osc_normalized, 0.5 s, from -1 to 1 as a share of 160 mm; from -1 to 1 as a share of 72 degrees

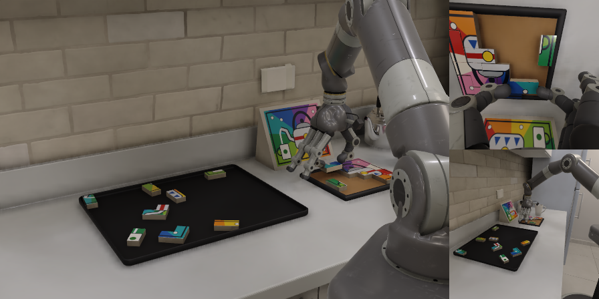R 467 -535 43, 0 0 -100, 43 90 0, 46, tips 0 -36 158, 30 110 168, 0 33 160, -30 113 167. Base. Camera -93 733 562, 55 -76 -33, -81 -58 -1

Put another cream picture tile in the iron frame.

[-0.006, -0.007, 0.000, 0.000, 0.000, 0.000, 0.60, 0.000, 0.000, 0.000, 0.000, 0.000, 0.000, 0.000, 0.000, 0.000, 0.000, 0.000, 0.000, 0.000, 0.000, 0.000]
